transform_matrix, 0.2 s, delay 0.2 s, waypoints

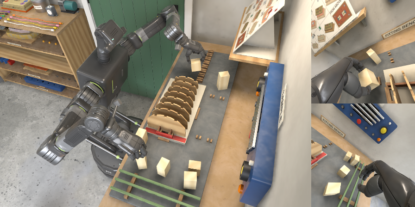R 455 -440 241, 3 0 -100, 100 0 3, 16, tips 15 32 124, 24 62 125, 7 62 125, -10 40 66, -21 39 60. L 506 214 179, 9 3 -100, -93 -37 -10, 47, tips 15 -15 125, 23 -77 125, 6 -77 125, -10 -43 56, -22 -42 50. Base. Camera 755 -819 1071, -30 58 -76, 92 37 -8
right matrix: -0.002 0.999 0.034 0.455 1.000 0.002 0.000 -0.440 0.000 0.034 -0.999 0.241; gripper: 0.016; thumb: 0.015 0.032 0.124; index: 0.024 0.062 0.125; middle: 0.007 0.062 0.125; ring: -0.010 0.040 0.066; little: -0.021 0.039 0.060
left matrix: 0.367 -0.925 0.093 0.506 -0.930 -0.366 0.027 0.214 0.010 -0.097 -0.995 0.179; gripper: 0.047; thumb: 0.015 -0.015 0.125; index: 0.023 -0.077 0.125; middle: 0.006 -0.077 0.125; ring: -0.010 -0.043 0.056; little: -0.022 -0.042 0.050
base: 0.000 0.000 0.000

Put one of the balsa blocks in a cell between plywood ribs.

right matrix: -0.001 1.000 0.027 0.455 1.000 0.001 0.003 -0.440 0.003 0.027 -1.000 0.240; gripper: 0.015; ring: -0.010 0.041 0.065; little: -0.021 0.039 0.059
left matrix: 0.066 -0.991 0.120 0.478 -0.998 -0.066 0.007 0.149 0.001 -0.120 -0.993 0.199; gripper: 0.033; thumb: 0.016 -0.026 0.123; index: 0.023 -0.072 0.124; middle: 0.006 -0.070 0.124; little: -0.021 -0.042 0.051
base: -0.001 0.000 0.000
